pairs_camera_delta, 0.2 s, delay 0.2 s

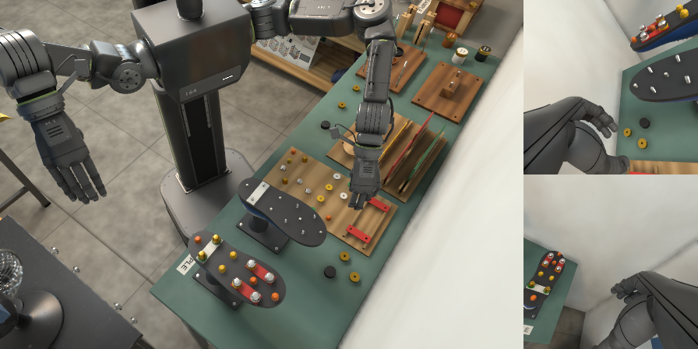R -293 -5 645, -2 55 83, 52 71 -46, 81, tips 13 -10 103, 18 89 104, 3 90 105, -11 90 102, -24 88 86. L 223 53 929, -2 55 84, 5 -83 55, 32, tips 13 -17 104, 20 -61 105, 5 -62 105, -8 -33 56, -18 -33 50. Base. Camera 1015, 2 -55 -83

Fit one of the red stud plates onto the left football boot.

R: position x=+0 y=+0 z=+0 rotation rx=+0.1 ry=+0.0 rz=+0.0 | L: position x=+31 y=+44 z=+60 rotation rx=-0.8 ry=+11.8 rz=+17.1 grip=-1 thumb thumb_x=-1 thumb_y=+0 thumb_z=+0 index index_x=+0 index_y=+1 index_z=+0 middle middle_x=+0 middle_y=-1 middle_z=+0 ring ring_x=+0 ring_y=+0 ring_z=+0 little little_x=+0 little_y=+0 little_z=+0 | base forward=+0 left=+0 turn_left=+0.0
